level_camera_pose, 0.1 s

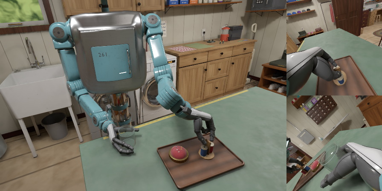R -70 480 550, 98 12 -18, -19 12 -97, 95, tips 15 -9 124, 21 101 126, 4 102 125. L 216 436 476, 22 88 -42, -89 0 -46, 10, tips 15 -29 124, 16 -64 126, 6 -44 74. Camera 511, -3 44 90, 100 6 0
R482620387598512482481512403095t500500500i500500500m500500500 L554609369522588458411500454010t500500500i500500500m500500500

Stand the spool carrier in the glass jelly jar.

R482620387598512482481512403092t500503500m500497500 L554609369522588458411500454008t500497500i500503500m500501499
